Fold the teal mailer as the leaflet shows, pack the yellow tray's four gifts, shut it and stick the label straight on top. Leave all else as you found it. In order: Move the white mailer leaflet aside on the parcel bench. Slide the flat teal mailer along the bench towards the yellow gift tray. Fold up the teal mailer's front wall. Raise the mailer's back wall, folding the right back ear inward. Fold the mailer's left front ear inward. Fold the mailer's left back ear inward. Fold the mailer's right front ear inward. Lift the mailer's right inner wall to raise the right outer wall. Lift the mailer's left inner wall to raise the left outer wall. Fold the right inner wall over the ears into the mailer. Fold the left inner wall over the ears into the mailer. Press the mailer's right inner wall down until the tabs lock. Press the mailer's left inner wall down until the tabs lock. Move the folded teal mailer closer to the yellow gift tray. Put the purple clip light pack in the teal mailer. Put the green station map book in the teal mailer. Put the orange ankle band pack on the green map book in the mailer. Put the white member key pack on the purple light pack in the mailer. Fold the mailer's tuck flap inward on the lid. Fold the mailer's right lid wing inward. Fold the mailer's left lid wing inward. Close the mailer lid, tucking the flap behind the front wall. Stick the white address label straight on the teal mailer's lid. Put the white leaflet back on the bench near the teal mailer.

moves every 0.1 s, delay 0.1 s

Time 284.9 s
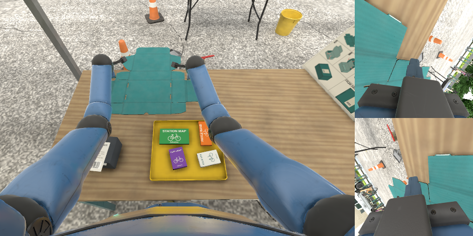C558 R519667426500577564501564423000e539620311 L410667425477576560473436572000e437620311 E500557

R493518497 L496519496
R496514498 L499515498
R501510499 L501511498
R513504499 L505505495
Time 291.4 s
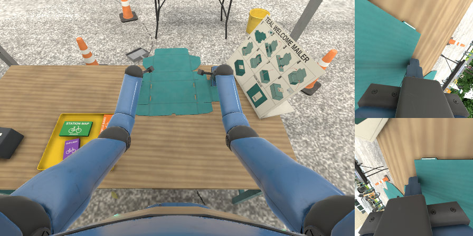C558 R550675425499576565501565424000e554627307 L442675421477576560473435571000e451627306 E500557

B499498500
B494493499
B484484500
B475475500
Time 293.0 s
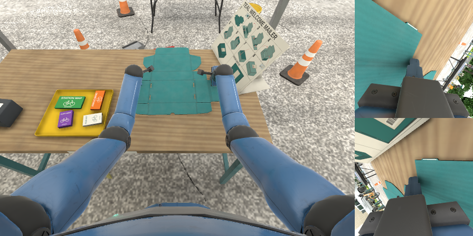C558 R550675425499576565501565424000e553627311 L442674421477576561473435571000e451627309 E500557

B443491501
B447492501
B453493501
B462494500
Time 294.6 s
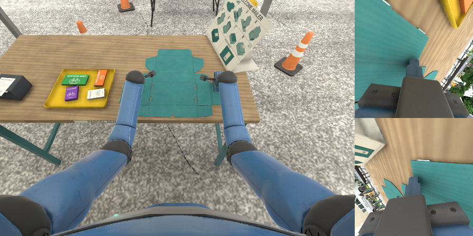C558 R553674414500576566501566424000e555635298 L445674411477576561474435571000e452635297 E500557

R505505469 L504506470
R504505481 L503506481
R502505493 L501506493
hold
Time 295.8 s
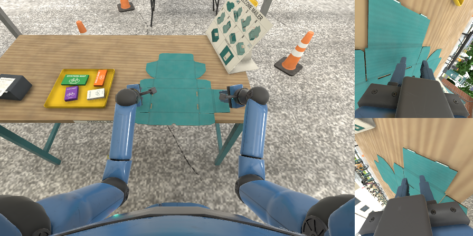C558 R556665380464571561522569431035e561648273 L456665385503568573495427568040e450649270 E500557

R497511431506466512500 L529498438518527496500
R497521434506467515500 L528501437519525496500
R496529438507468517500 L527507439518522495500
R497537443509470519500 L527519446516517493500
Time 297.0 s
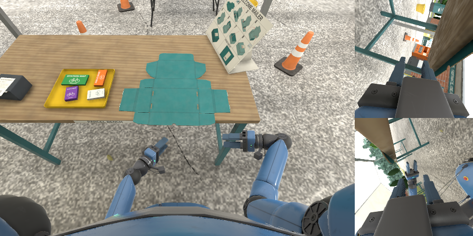C558 R555684333407532517527593474044e566652257 L488701339556524579510403522040e446651221 E500557

hold
hold
hold
L501499500
L501498500
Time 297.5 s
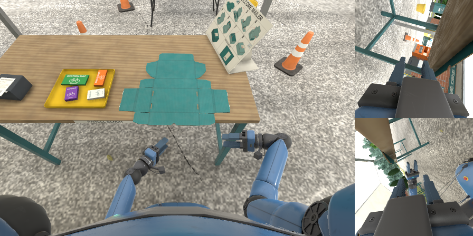C558 R555684334407532517527593474044e566652257 L488701339556524579510403522040e446651221 E500557

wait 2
L500500500
hold
R500498500 L500498500
R500492500e500492500 L500492500e500493501
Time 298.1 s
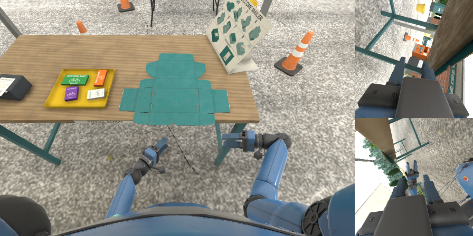C558 R555684334407532517527593474044e566652257 L488701339556524579510403522040e446651221 E500557

R500485499e500484500 L500485500e500484501
R500479499e500480500 L500479500e500480501
R500475499e500480500 L500474500e500479498
R500475500e500480500 L500475500e500479498
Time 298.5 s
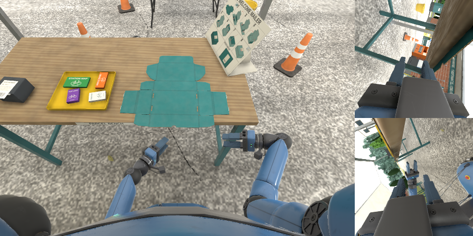C558 R555683333407532517527593474044e566652257 L488700339556524579510403522040e446651221 E500557

R500479500e500480500 L500479500e500480500
R500480500e500480500 L500480500e500480500
R500480500e500480500 L500480500e500480500
R500481500e500480500 L500481499e500480501
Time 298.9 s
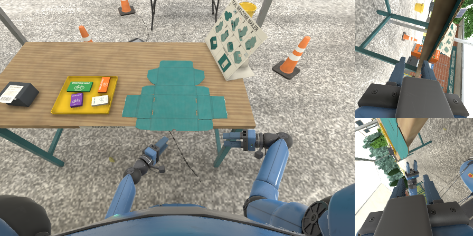C558 R555682334407532517527593474044e566652257 L488699340556524579510403522040e446651221 E500557

R500481500e500480500 L500481499e500480501
R500482500e500480501 L500482500e501480502
R500488500e501482501 L500488500e501483504
hold
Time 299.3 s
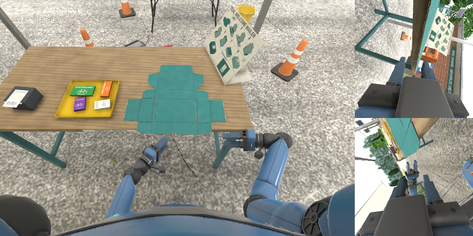C558 R555683334407532517527593474044e566652257 L488699339556524579510403522040e446651221 E500557

hold
hold
hold
hold
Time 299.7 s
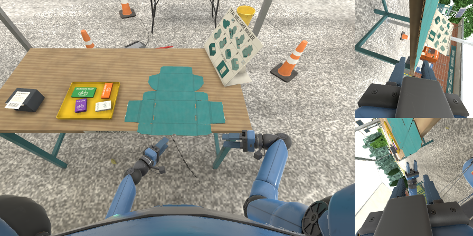C558 R555684334407532517527593474044e566652257 L488701339556524579510403522040e446651221 E500557

L498497507499498495500
L498496515497497490500
L505499519497498493500
L512503521
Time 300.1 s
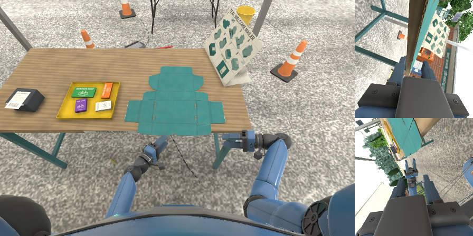C558 R555684334407532517527593474044e566652258 L488700344556521580501403525040e446652224 E500557

L515503522
L515501520500500500460
L510496512
L503491504
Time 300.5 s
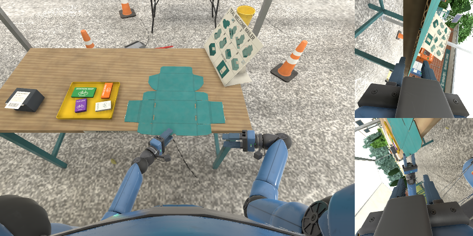C558 R555684333407532517527593474044e566652257 L494701353556521580500403526040e447653234 E500557

L499493500
L499497499
hold
L500501499500500500500
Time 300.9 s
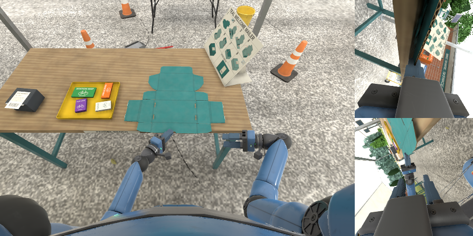C558 R555684334407532517527593474044e566652258 L494698353556521580500403525003e447653234 E500557

R500500500
hold
hold
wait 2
L501502499
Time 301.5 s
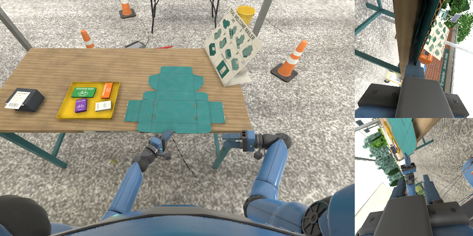C558 R555684334407532517527593474044e566652257 L494698353556520581500403525003e447653234 E500557

hold
hold
L501500500496501500500
L501499501492501500500
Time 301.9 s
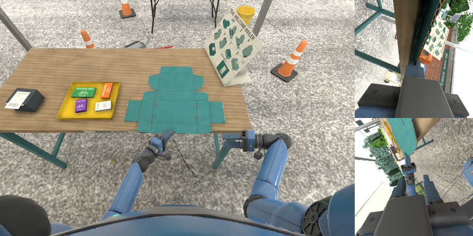C558 R555684334407532517527593474044e566652257 L494698353555520581500403524003e447653234 E500557

R500499499 L501497501491501500500
L501497501490500500500
R499499499500500501500 L501496502487500500500
L501495503484501500500
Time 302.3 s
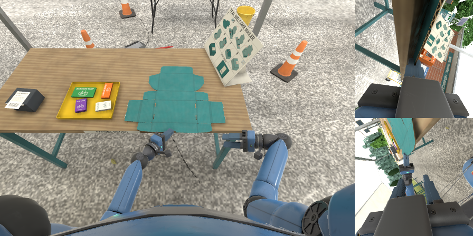C558 R555684333407532517527593474044e566652257 L494697354556529578500406535003e447653234 E500557

R500500499 L500494505480501500500
L499494507477500500500
L499493508476500501500
L500492508474500501500
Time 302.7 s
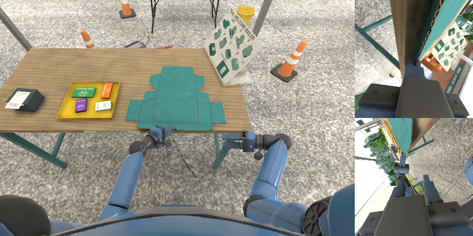C558 R555684333407532517527593474044e566652257 L494694356556549567501419559003e448654238 E500557

L501492512467500500500
L501492516459500500500
L500494518458500501500
L500498518461500501500
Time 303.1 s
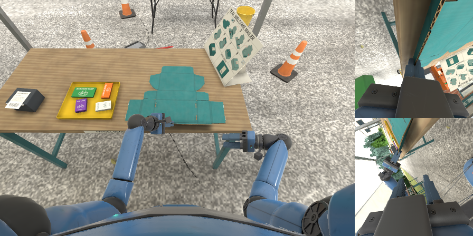C558 R555684333407532517527593474044e566652258 L494690361555575536501456590003e451652261 E500557

L500501516464500501500
L500503513470500501500
L500505510476499501500
L500506507479499501500
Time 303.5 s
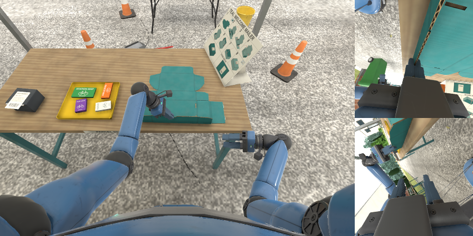C558 R554684333407532517527593474044e566652257 L494687368555583494502506600003e453638292 E500557

L500506503485500501500
hold
L500505495503500500500
L500505491512500500500
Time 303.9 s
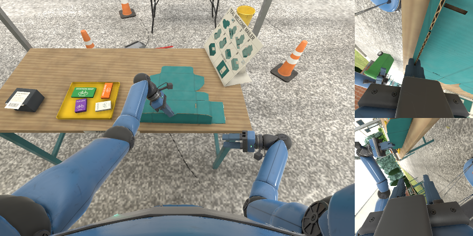C558 R554684333407532517527593474044e566652257 L494688371555581477502526597003e454627305 E500557

L500504488517500500500
L501504488518500500500
L501506486523500499500
L502508483531500499500
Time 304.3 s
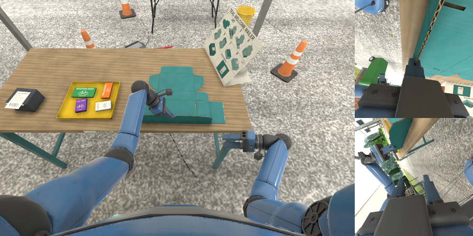C558 R555684333407532517527593474044e566652257 L494687368554584498501502600003e454640290 E500557

L502509481535500498500
L502511482535500498500
L501511483531501498500
L496507482519505499500
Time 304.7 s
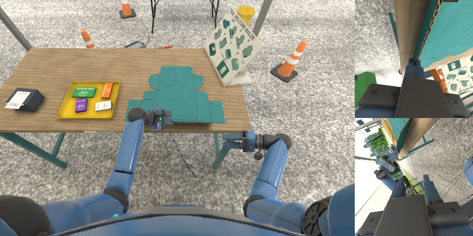C558 R555684333407532517527593474044e566652257 L494689361555574540501451587003e451652258 E500557

L491502482506508499500
L486498481500511500500
L484495479498512500500
L482494476498513500500
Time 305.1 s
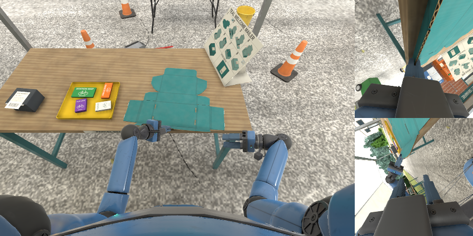C558 R555684333407532517527593474044e566652257 L490690352560566545510437577003e449654245 E500557

L481494474499515500500
L480496473500515500500
L480499473500515500500
L480500474500515500500
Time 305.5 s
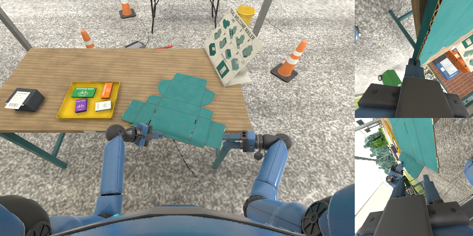C558 R555684333407532517527593474044e566652257 L481688341568567530527439574002e448654244 E500557

R500504501 L481500475500515500500
R500520505 L483500476500514500500
R500535510 L484500479500512500500
R500540512 L487501483500510500500
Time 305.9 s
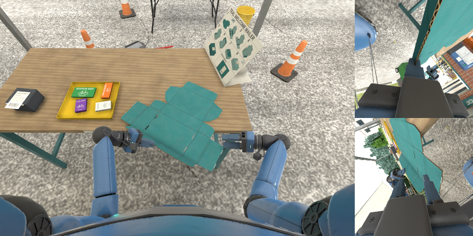C558 R555688334407532517527593474044e567652259 L473688329573566513543439566002e448654243 E500557

R500537510 L490501487500508500500
R500522505 L495500492500505500500
hold
hold
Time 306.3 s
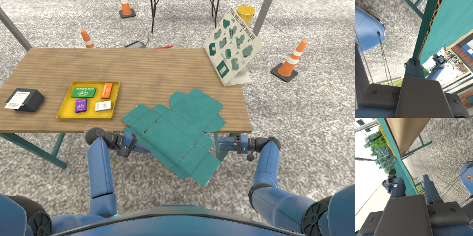C558 R554702338406531517526593474044e571649266 L468688323575566505551439561002e447654243 E500557

hold
hold
hold
L500499501
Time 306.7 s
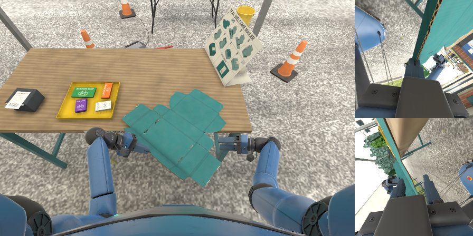C558 R554702338407532517527593474044e571649267 L468688323575566504551439561002e448654244 E500557

R500500500
hold
hold
R487500504
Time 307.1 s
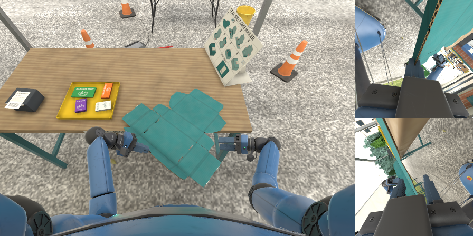C558 R554703338407532517527593474044e571649267 L468688323575566504551439560002e447654244 E500557

R473501508
R468501509
R471499509500500500460
R483491505500500500460
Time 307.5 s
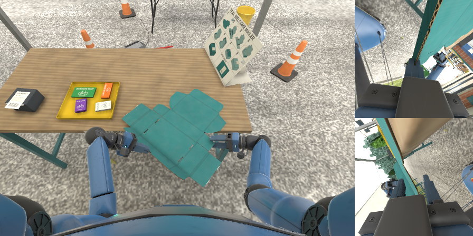C558 R543703341407532517527593474044e568650266 L468688323575566504551439560002e448654244 E500557

R495483501500500500460
R500487500
R500495500500500501464
R500499500 L500500500
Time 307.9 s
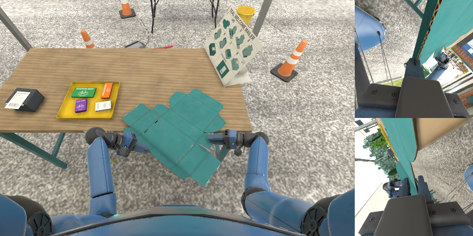C558 R540698342407532517527593474015e565651264 L468688323575566505551439561002e447654244 E500557

hold
hold
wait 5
R500499500
hold
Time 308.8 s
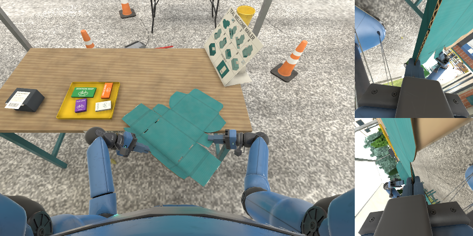C558 R540698342407531517526593474006e566651264 L468688323575566504551439561002e448654244 E500557

hold
hold
R500497499503500495500
R499494499507500490500 L500500500
R498492502509499488500 L501500501500499501500
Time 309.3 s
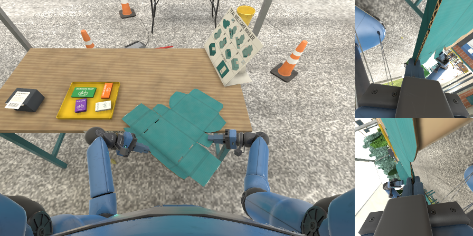C558 R540698342408534518529592475006e565651262 L468688323575566504551439561002e447654244 E500557

R498491506510498487500 L503499501501497501500
R499491512512496485500 L507499503501495500500
R499491518514494484500 L511500505500492499500
R499491526515492483500 L515499507500489499500
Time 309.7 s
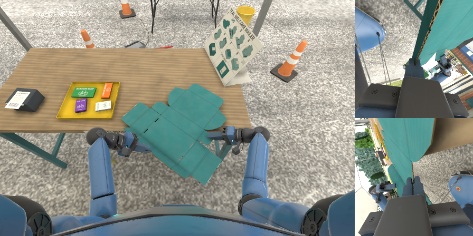C558 R540694345416549521549587491006e562652259 L469688324573567507549439562002e448654243 E500557

R499491532517490483500 L518499508500487498500
R498491536519489484500 L521499510500485498500
R497493537521488485500 L523499511500484498500
R496494536522488486500 L525498512501483497500
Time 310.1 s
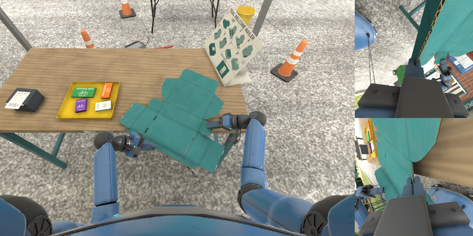C558 R540690358427564524568571520007e563650267 L476689327570568521537440571003e449654236 E500557

R495496534523488488500 L525498513501483497500
R495497530523489490500 L524499512501484497500
R495499525523490492500 L522499511502485497500
R495501518524492494500 L519500509503487497500
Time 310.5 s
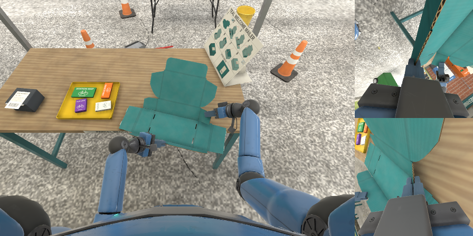C558 R539687374434568534573544553007e562647275 L487689333562568539517440578003e448653230 E500557

R496503512523494496500 L516502507503489498500
R497504506521497498500 L512503505502492498500
R497504501520499499500 L508503504502495499500
R498505498517501499500 L505502503502497500500
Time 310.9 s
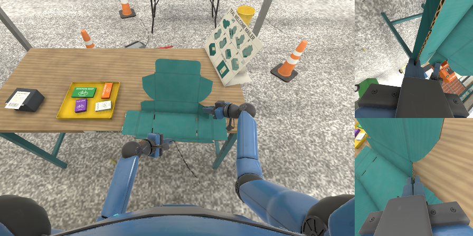C558 R537688380435558549569518570006e561648273 L494690336556566550503438578003e446653228 E500557

R499505496513501499500 L503502502501498500527
R499503497507501500500
L500501501
R500502499
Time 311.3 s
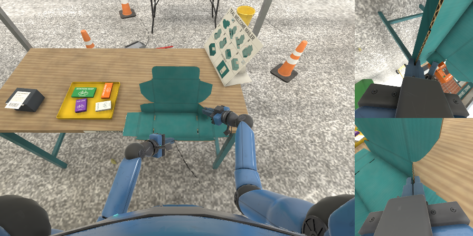C558 R537689380437548561571503571006e560651266 L495690337555565553500437577003e445653228 E500557

hold
hold
R500502499500500500500
hold
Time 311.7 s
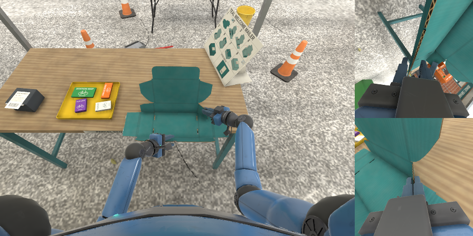C558 R536689379437548561571503571006e560651265 L495690337555565553500436577030e445653228 E500557

hold
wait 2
R500501500 L475498498501498502504
R500500500 L450496496501495505500
L442499498501493508500
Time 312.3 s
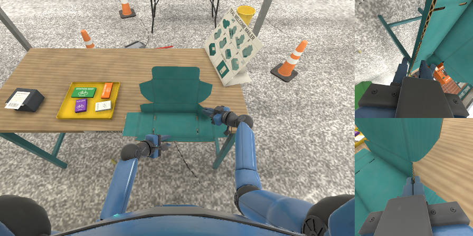C558 R536689379437548561571503571006e560651265 L487690336552565555500436577030e445652226 E500557

R499500499 L441504502502492510500
L445508504502491511500
L453509505502492510500
L469509507502494507500
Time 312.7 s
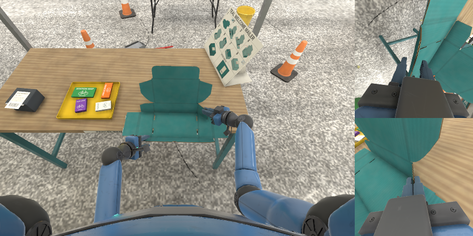C558 R536689379437548561571503571006e560651265 L463692337535570562500434575034e450651221 E500557

L484509508501497504466
L493506506500498503500
L497503503
hold
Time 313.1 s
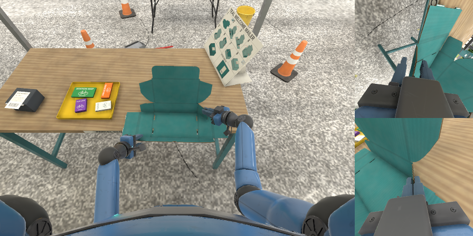C558 R536689379437548561571503571006e560651265 L456695340528571564500433574034e451652222 E500557

hold
hold
hold
hold
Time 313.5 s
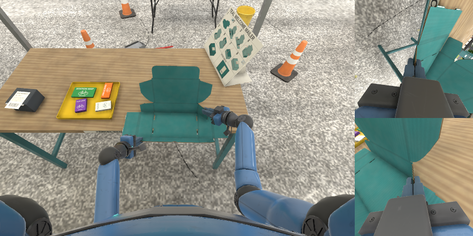C558 R536689379437548561571503571006e560651265 L456695340528571564501433574006e451652223 E500557

hold
L501496504500510508500
L502492508500520517500
L505489512501526523500
L508489513501530527500
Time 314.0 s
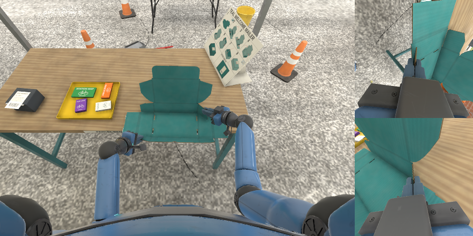C558 R536688379437548561571503571006e560651265 L457693342527576559527435571006e450652227 E500557

L512488513500534531500
L515489513500536533500
L519491511501538535500
L522493508501540536500
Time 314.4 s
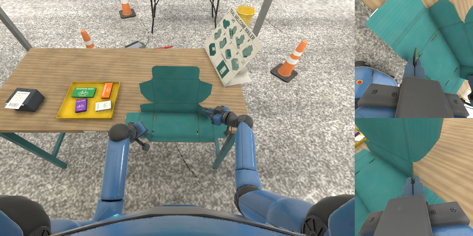C558 R536688379437548561571503571006e560651265 L462688347516587547584463540006e448654240 E500557

L524497504500540536500
L525499501500540536500
L523503497501539535500
L521505494501538533500
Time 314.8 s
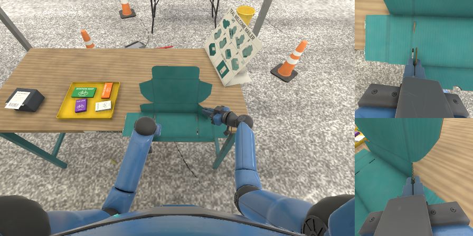C558 R536688379437548561571503571006e560651265 L472687348493589545597517480006e451653249 E500557

L518507492500535531500
L514508491501531528500
L510509491501527524500
L508508492500522520500
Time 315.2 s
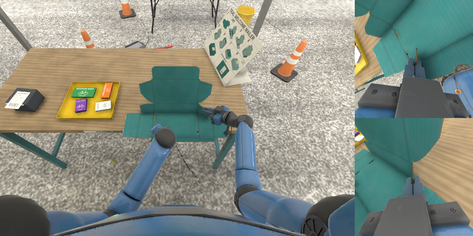C558 R536688379437548561571503571006e560651265 L480690345478582553557555439005e451653247 E500557

L504505496500512511500
L501502500500502501500
R500501500500499500500 L497498505500489489500
L492494510500476478500
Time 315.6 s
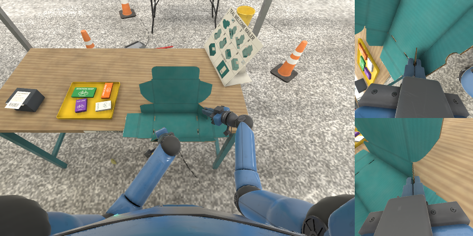C558 R536688379437547561571503571006e560651265 L481691343476579556542561433005e450654245 E500557

L487492512499467470500
L482492512499462465500
L478494511500459464500
L477497507499460465524
